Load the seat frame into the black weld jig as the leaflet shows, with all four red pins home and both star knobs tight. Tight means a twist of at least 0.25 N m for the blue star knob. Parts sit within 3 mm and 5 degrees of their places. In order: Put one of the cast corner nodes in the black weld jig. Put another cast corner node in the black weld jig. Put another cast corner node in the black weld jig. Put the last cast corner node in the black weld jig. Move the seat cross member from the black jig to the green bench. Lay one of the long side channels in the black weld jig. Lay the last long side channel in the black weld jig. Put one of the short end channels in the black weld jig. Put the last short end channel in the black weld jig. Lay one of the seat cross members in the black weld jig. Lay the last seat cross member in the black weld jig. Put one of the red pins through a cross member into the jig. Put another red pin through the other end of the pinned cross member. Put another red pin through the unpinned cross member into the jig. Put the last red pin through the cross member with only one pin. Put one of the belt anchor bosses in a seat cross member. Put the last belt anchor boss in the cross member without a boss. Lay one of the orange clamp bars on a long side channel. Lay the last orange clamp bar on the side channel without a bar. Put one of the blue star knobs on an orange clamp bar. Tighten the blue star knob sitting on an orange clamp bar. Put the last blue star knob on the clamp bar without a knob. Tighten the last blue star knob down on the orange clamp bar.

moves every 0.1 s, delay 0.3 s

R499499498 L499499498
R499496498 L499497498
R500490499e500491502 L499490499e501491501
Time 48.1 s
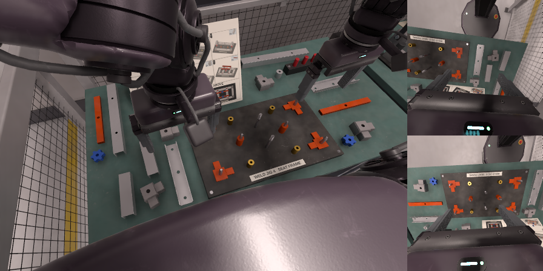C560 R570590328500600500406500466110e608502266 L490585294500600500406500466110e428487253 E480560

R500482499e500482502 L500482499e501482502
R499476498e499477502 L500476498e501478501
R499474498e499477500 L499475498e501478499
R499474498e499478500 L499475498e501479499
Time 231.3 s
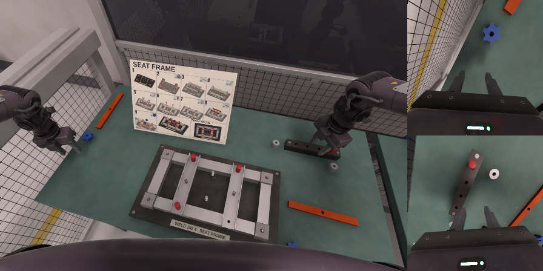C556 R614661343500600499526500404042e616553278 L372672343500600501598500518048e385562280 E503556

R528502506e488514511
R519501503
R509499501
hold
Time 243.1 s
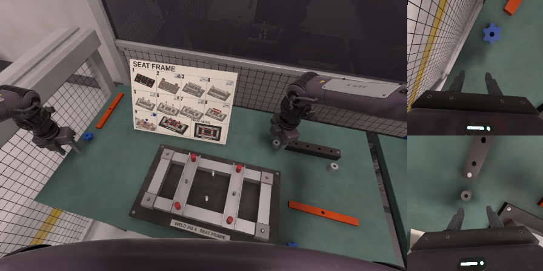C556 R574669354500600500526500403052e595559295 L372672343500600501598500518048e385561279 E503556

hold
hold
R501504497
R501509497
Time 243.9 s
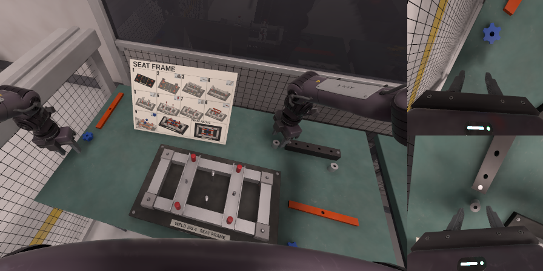C556 R578674358500600500526500403052e591563297 L372672343500600501598500518048e385561280 E503556

R501505498501500500500
R501501498
hold
R501499498500500500460
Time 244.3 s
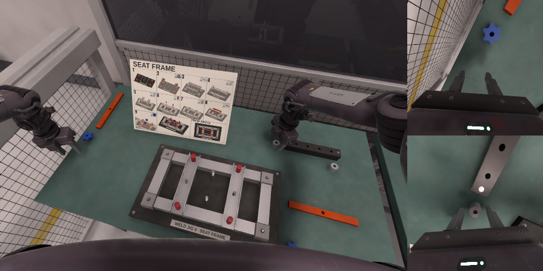C556 R578680358500600500526500403052e589567297 L372672343500600501598500518048e385561279 E503556

R501499498500500500460
R500499499500500500460
R501499499500500500460
R501499498500500500465
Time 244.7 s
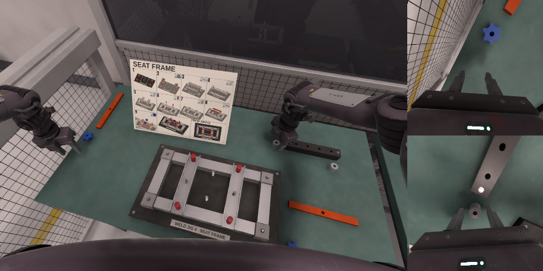C556 R578680358500600500526500403050e589567297 L372672343500600501598500518048e385561280 E503556

hold
R500498498
R500492498
R498486498
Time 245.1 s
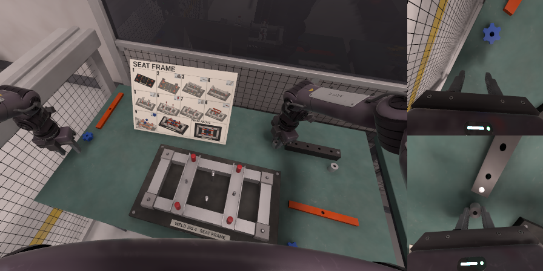C556 R578680358500600500526500403027e589567297 L372672343500600501598500518048e385561280 E503556

R489485497
R479487496
R468487494
R459486492
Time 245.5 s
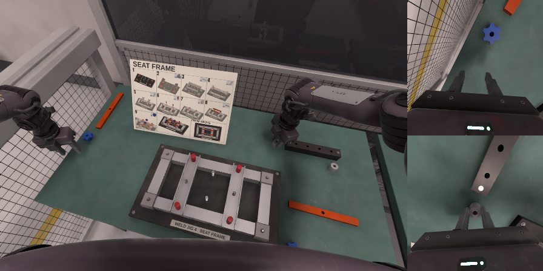C556 R575676358500600500526500403027e591564297 L372672343500600501598500518048e385561279 E503556

R454487489e485493508
R453487488
R453486485
R453487483
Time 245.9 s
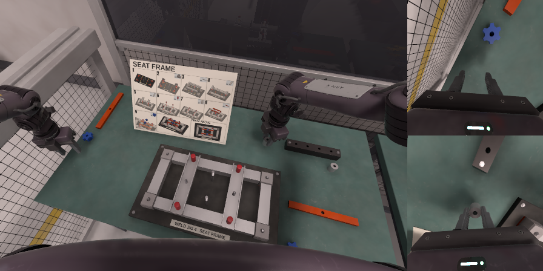C556 R561671355500600500526500403027e588560299 L372672343500600501598500518048e385561279 E503556

R454488481
R454488480
R455489478
R456489475e478497506
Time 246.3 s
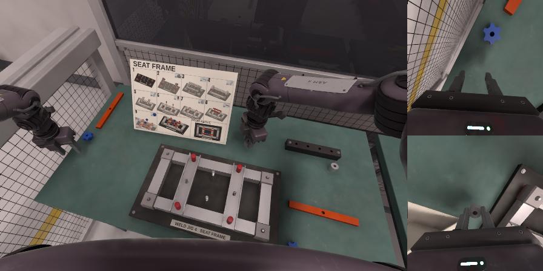C556 R537665348501600500526500403027e582559301 L372671343500600501598500518048e385561279 E503556

R457490473
R458490472
R459491469
R461491468
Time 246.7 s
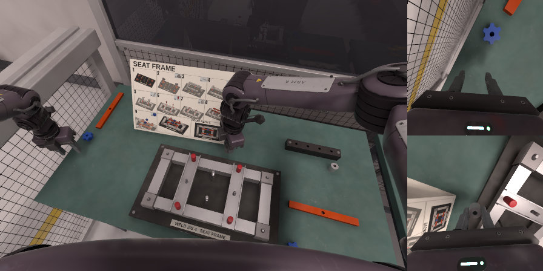C556 R520661340501600500526500403027e574558304 L372672343500600501598500518048e386561280 E503556

R461492466
R463494465
R469496468
R475499472e477503500
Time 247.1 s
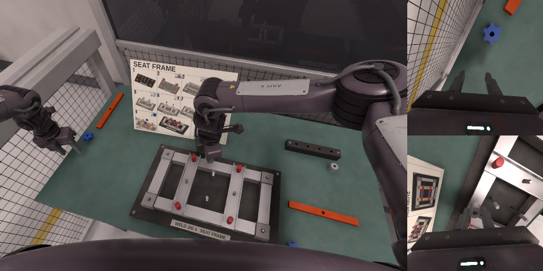C556 R502657327501600500526500403027e565559305 L372672343500600501598500518048e386561280 E503556

R483502479e481501500
R490504487e488503499
R496502494
R500500497
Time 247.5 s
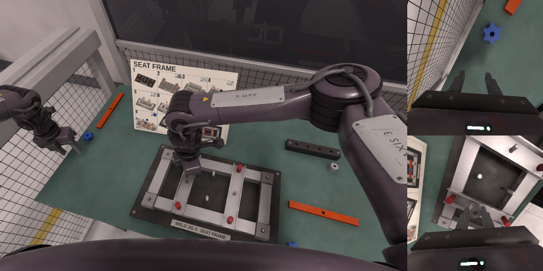C556 R488657314501600500526500403027e556560305 L373672343500600501598500518048e386561280 E503556

R501500498
hold
hold
R501500499
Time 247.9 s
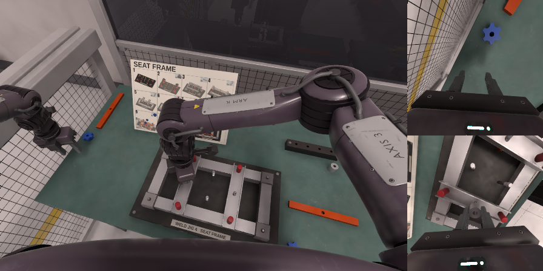C556 R486658312500600500526500403027e554562305 L373672343500600501598500518048e386561280 E503556

R501501499
R501503499
R501504499
R501504499
R501504499
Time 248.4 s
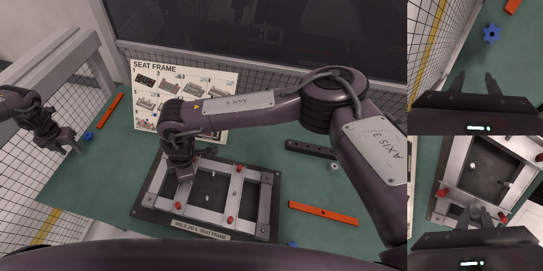C556 R486659312500600500526500403027e554562305 L373672343500600501598500518048e386561280 E503556

R501504499
R501504499
R501505499
R501505499
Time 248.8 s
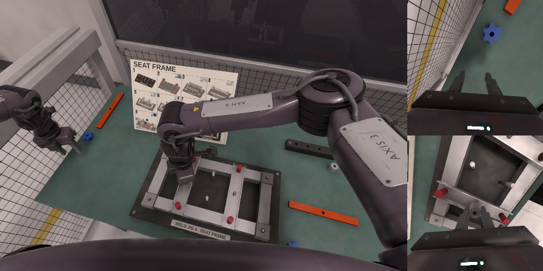C556 R486661312501600500526500403027e554563305 L373672343500600501598500518048e386561280 E503556

R501504499
R501504499
R501504499
R501504499
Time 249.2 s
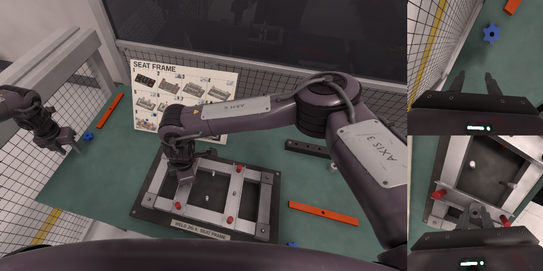C556 R486663312500600500526500403027e553564305 L372672343500600501598500518048e386561280 E503556

R501504499
R501504499
R501503499
hold
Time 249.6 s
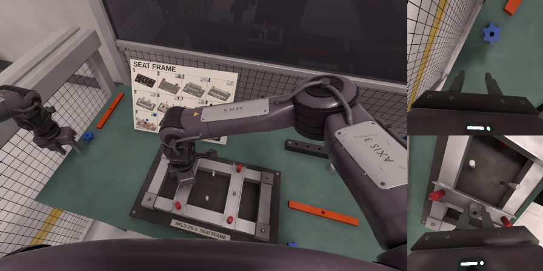C556 R486665312500600500526500403027e553566304 L372672343500600501598500518048e386561280 E503556

hold
R501500500
hold
hold
